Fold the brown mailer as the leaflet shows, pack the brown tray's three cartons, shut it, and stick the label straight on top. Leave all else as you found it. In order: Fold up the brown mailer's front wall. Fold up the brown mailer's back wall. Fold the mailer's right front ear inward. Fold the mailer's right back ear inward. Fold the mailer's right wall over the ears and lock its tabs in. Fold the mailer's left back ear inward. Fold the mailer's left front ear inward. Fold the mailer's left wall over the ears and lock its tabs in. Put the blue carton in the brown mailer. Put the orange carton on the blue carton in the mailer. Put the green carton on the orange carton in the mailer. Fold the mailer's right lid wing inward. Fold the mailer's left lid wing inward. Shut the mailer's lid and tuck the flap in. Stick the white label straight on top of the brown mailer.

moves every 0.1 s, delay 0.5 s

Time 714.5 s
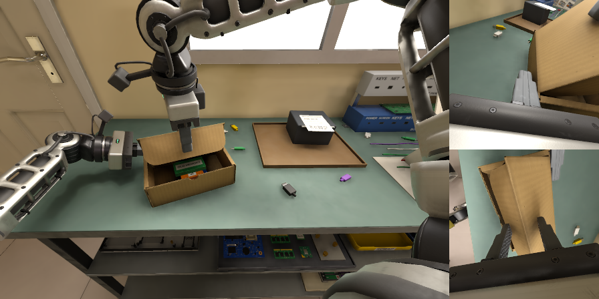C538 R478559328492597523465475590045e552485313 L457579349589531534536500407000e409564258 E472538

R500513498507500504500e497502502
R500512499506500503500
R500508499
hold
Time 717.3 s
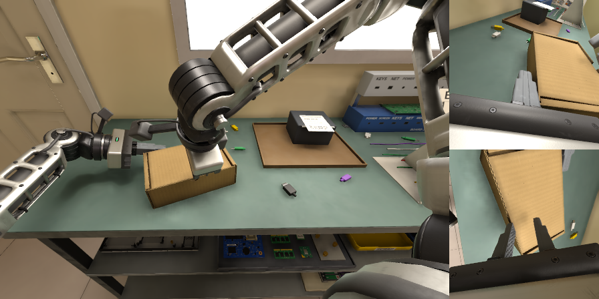C538 R489565323483588544468453582030e567488312 L457574349589534530530504405000e410557262 E472538

L499480467505512512500
L499487479503508507500
hold
hold
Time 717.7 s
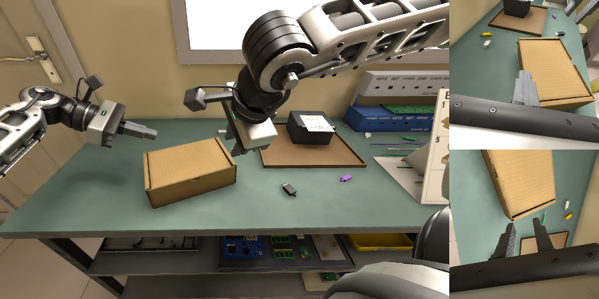C538 R509556328482588544468453582030e593504308 L456560341585550516509516402000e405548261 E472538

hold
hold
hold
L500499500
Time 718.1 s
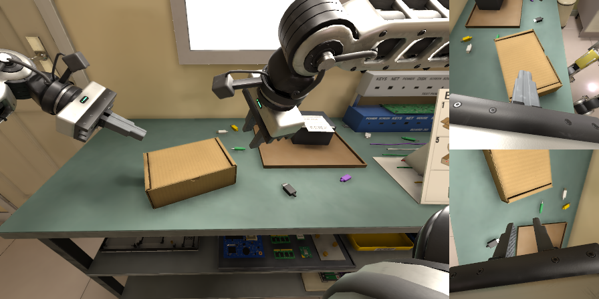C538 R514554329483588544468453582030e595507308 L455554330579561508492523403000e401544258 E472538

hold
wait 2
B499500497
B496500487
R501500500 L501500500 B492500472
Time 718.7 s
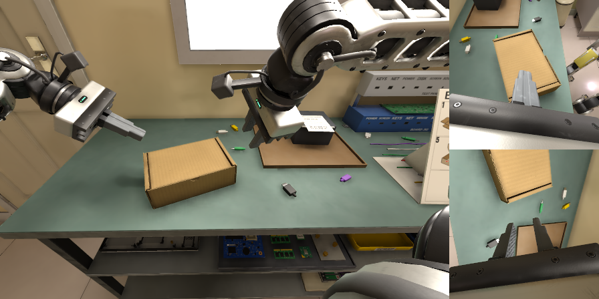C538 R514554329483588544468453582030e595507308 L455554330579561508492523403000e401544259 E472538

B489500458
R502500499 L502500500 B485501446
L501500501 B483501437
L501499500 B481501431
B480501428
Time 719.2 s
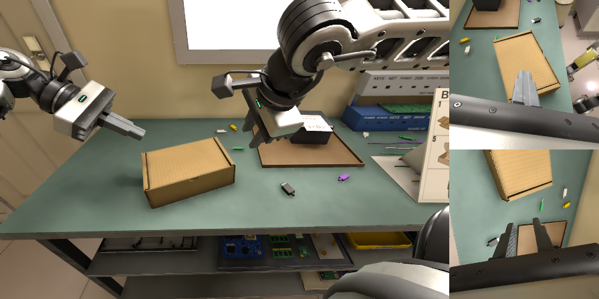C538 R514554329483588544468453582030e595507307 L455554330579561508492523403000e401544259 E472538

R500500500499501500500 B480502428
B481502431
R500500501500500500500 B482501437
B485500446
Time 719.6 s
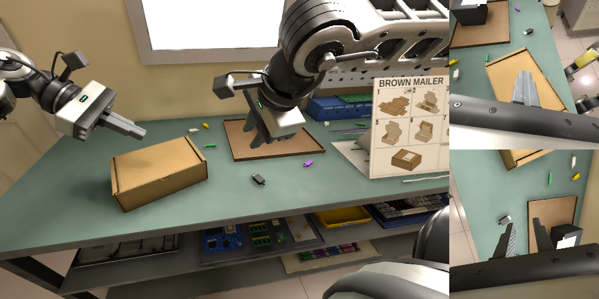C538 R514554329483588544468453582030e598507304 L456554330579561508492523403000e403544261 E472538

R500500500 B488500457
B492501470
R498500500 B496501485
R498500500 L498500500
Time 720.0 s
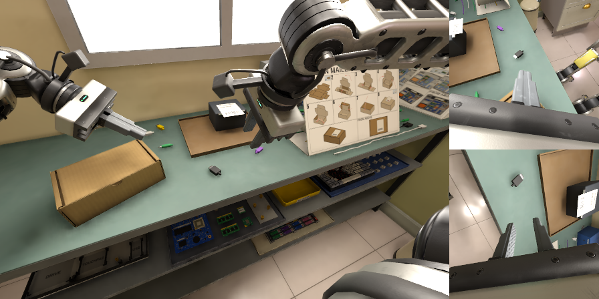C538 R514554329483588544469453583030e598507304 L456554330579561508492522403000e403544260 E472538

L498501500
hold
hold
R499500503501499500500 L498500500500501501536
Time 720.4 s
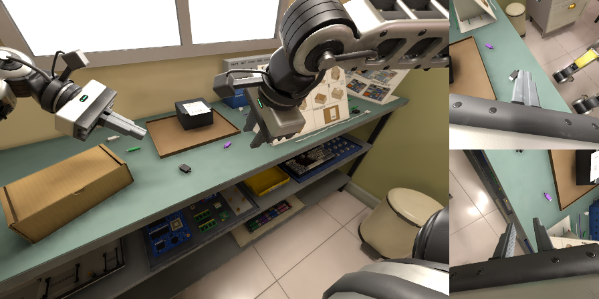C538 R514554329483588544469453582030e595507308 L456554330579561508492523403000e401544259 E471538

R491501520504495503500 L488501499501503507500
R482502538506490505500 L477502499502505513500
R479503546508488506500 L471503499502507515500
R478502547509487507500e497508506 L471503499502508515500
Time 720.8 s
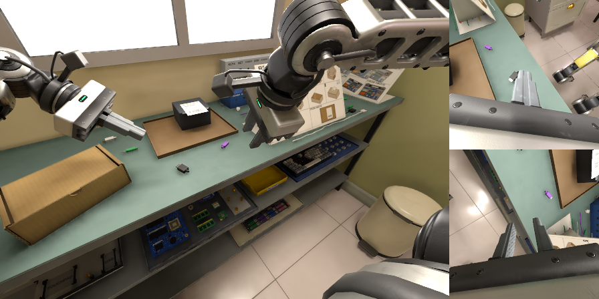C538 R514554329483588544468453582030e595507308 L455554330579561508492523403000e401544259 E472538

R478502547509487507500e496506506 L471503499503508516500
R478502547509487506500e493505508 L471503498503507516500
R478502547509487506500e491504509 L471503498502507516500
R478501548509487507500 L471502499502507516500
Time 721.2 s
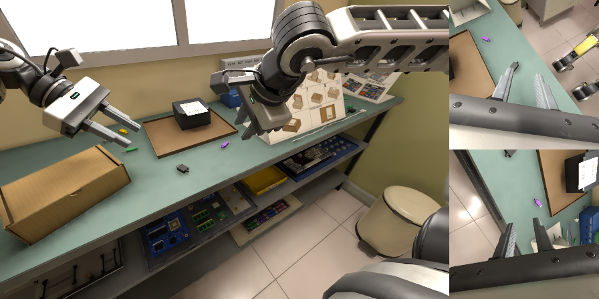C538 R506555344470582549461443572030e595510310 L446555330567574503480523405036e401538260 E472538

R478501548509487507500 L472502499502507516500
R478502547509487507500 L471503498502507516500
R478502547509487507500 L471503498503508516500
R480501544508488507500 L471503499503508516500
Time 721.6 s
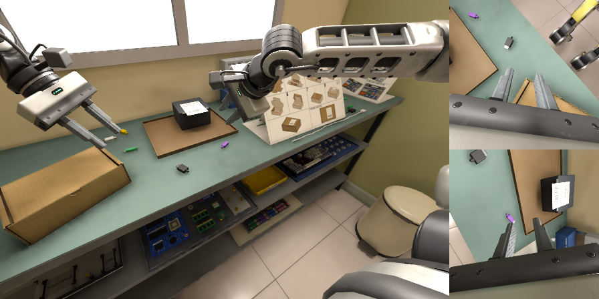C538 R498555362455574551455432559030e591512313 L434556329551586500466520408036e402531261 E472538

R487500528506493504500 L471503499502507516500
L471502498502507516500
R499498501 L471502498503507515500
R500500500500500501500 L474502499503507514500
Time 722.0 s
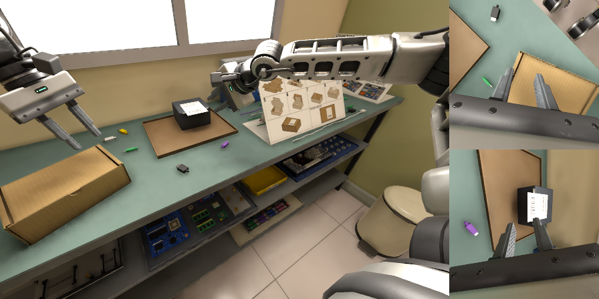C538 R488556383439562549453422540030e584515319 L422557328529596499452514413036e402526260 E472538

L484502499501504509500
hold
L500500500500500501500
hold
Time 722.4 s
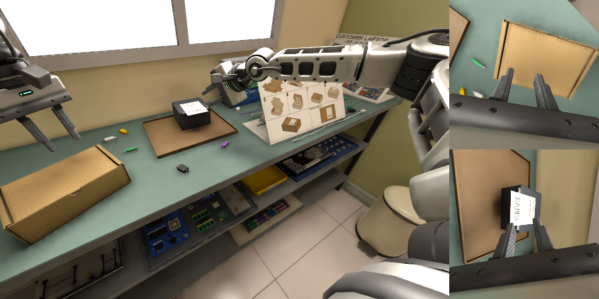C538 R485556390434557548453418533030e580517322 L409558328505600501441504420036e400523258 E472538

R500501500501500501500
R498505500504500505500e503502499 L500500500
R497511499507500510500e507507498
R495512498509500513500e509518499
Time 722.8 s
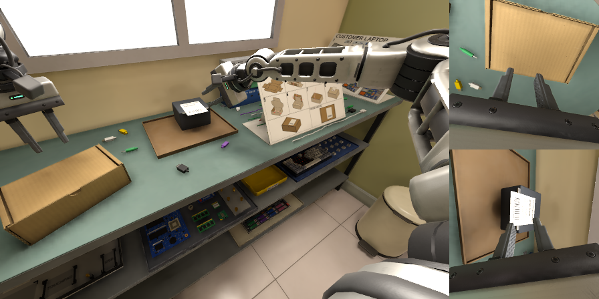C538 R485557390433557548454418533030e580518322 L405558327497600502438500422036e400523257 E472538

R495512497508499512500e511530499
R495510497507499511500e510538499
R496509498507500510500e508542497 Le500501500
R497508498508500509500e505544496
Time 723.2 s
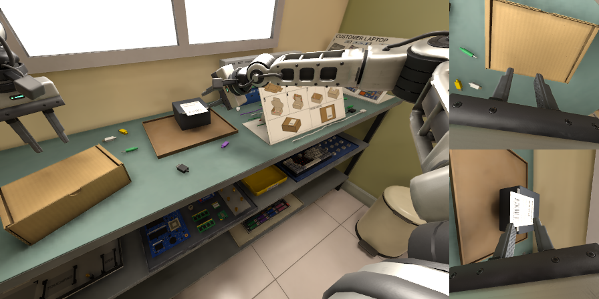C538 R484560390428546552462411527030e582519321 L405558327497600502438500422036e400523257 E472538

R498508499508500509500e504546493
R497509499507500510500e501547491
R496509498507500510500e497549489
R496509501507500509500e492551487
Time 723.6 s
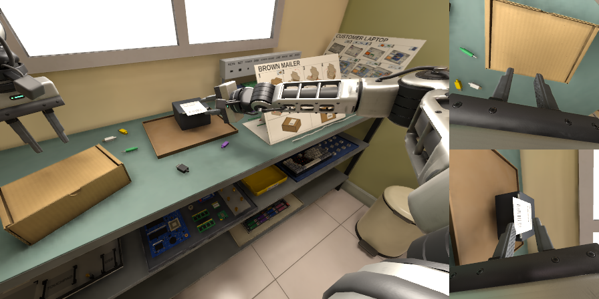C538 R482563388422530555476405518030e586534321 L405558327497600502438500422036e400523257 E472538

R494509509507501509500
R490508515505501508500
R489504516503501504500
R492500513
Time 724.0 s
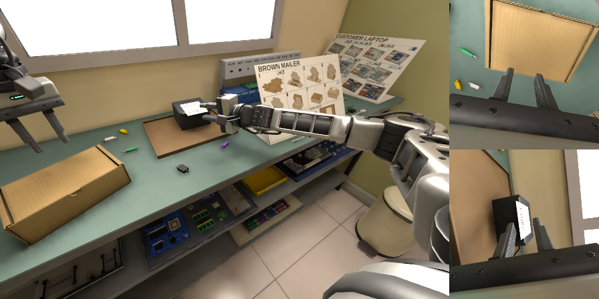C538 R480567387419511557491401506030e586554318 L405558327497600502438500422036e400523257 E472538

R496499507
R499500502500500500469
hold
hold
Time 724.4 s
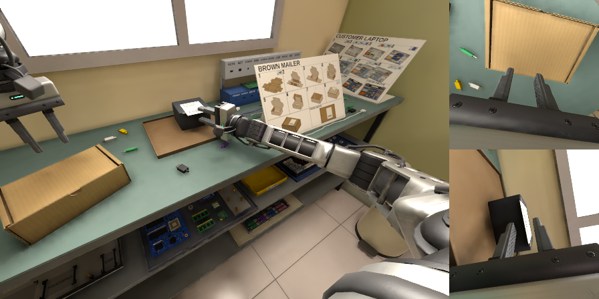C538 R477570393419500558500400500030e578568316 L405558327497600502438500422036e400523257 E472538

hold
hold
hold
R500500498
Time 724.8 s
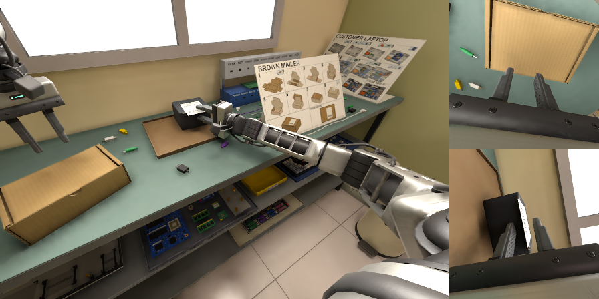C538 R476569394419500558500400500000e576568317 L405558327497600502438500422036e400523257 E472538

R501496495
R502483484499499500500
R501472473499498500500e515496494
R487479468498495499500e505502496
R472493465497492497500e493505501
R465499465497491497500e488503505
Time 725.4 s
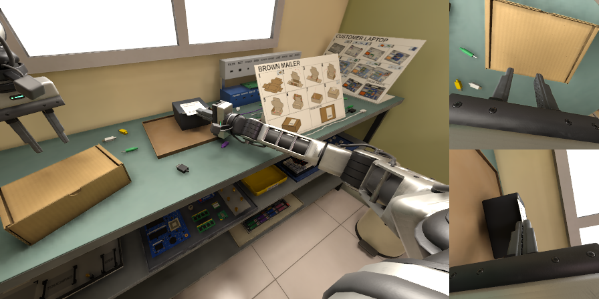C538 R476569394419500558500400500000e577567316 L405558327497600502438500422036e400523257 E472538

R465500465497491497500e486502506
R465500465497492498500e484502506
R465500465497492498500e482502507
R466500466497491497500e480502507
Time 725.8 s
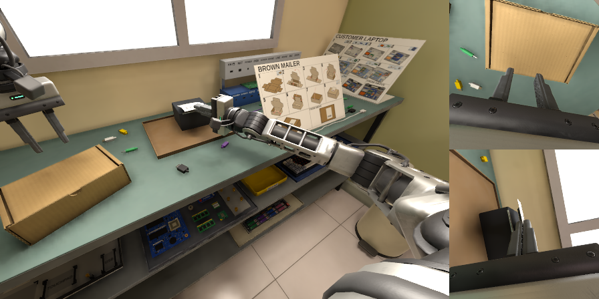C538 R472561383416503554498400502000e579568315 L405558327497600502438500422036e400523257 E472538

R466500466497491497500e478502507
R466500465497492498500e476500507
R465501465497492498500e475501506
R466500465497491497500e473501505
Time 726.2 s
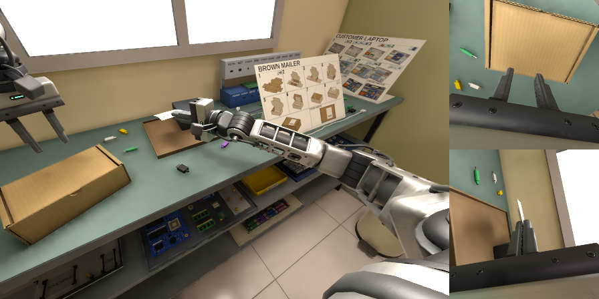C538 R457561367410508543494400506000e572569318 L405558327497600502438500422036e400523257 E472538

R467501464497491497500e472501504
R469501463497493498500e472505500
R471502461498495498500e471511496
R475503458499497499500e472518490
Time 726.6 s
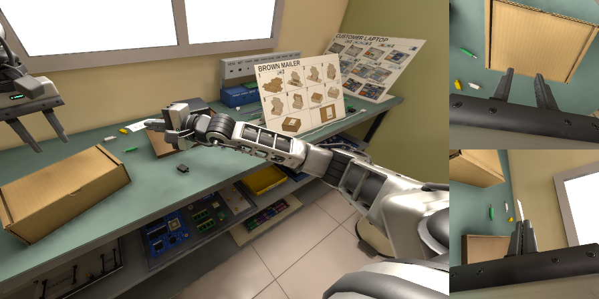C538 R442561352406513531489401510000e562569321 L405558327497600502438500422036e400523257 E472538

R479504458e474521485
R485503466
R490502476
R495502488
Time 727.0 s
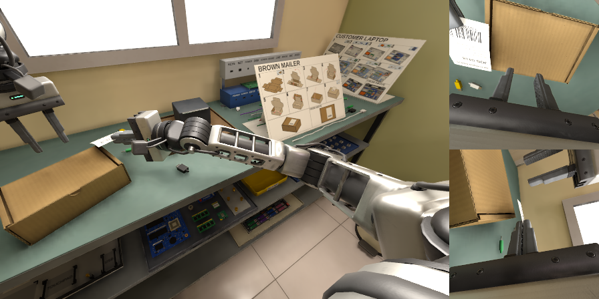C538 R428562336403518519484402512000e549572321 L405558327497600502438500422036e400523257 E472538

R498500496
hold
hold
R500506500 L500516501500499500500
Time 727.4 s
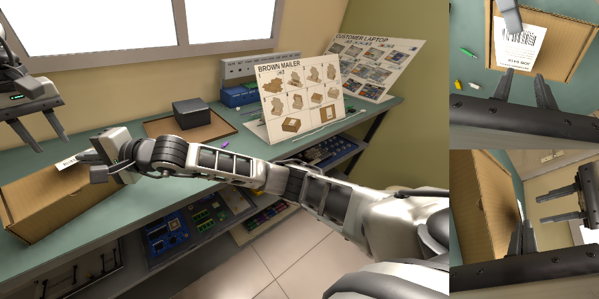C538 R420563320403519517484402513000e540580315 L405558327497600502438500422036e400523257 E472538

R500511500 L500530501500498500500
R500514500 L499534500
R500512499 L499527500
R500508500 L500520500
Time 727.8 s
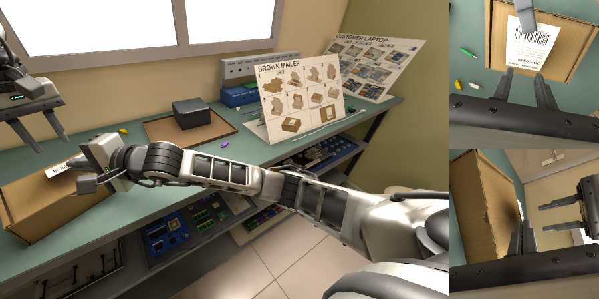C538 R419563318403519517484402513000e539580314 L405559327497600502438500422036e400523257 E472538

R500503500 L500513500
L500507500
R500499500500501500511
R501497500
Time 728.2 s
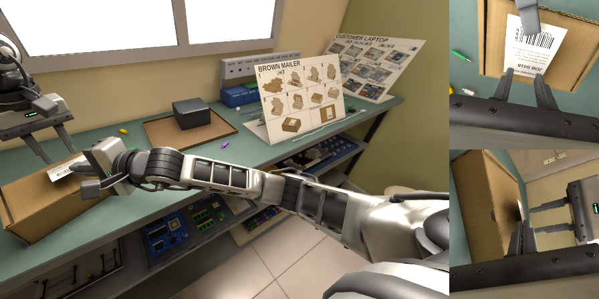C538 R419568318403518517484402513000e540583313 L405570328497600502439500421036e398529256 E472538

R501496500500500500500
R503495500
R507497501
R521498500
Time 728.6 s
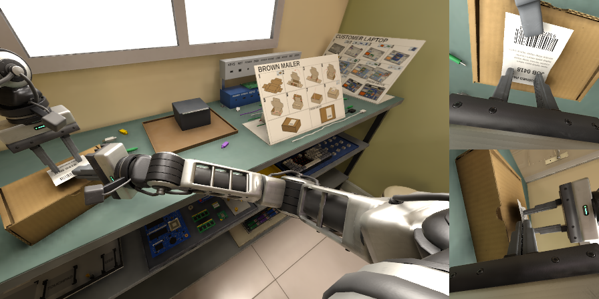C538 R419569318403519517483402513000e540583312 L405574328497600502439500421036e397531256 E472538

R534498502 L500504500
R535495514 L502498498
R529491527 L506493495
R522483534 L515494489
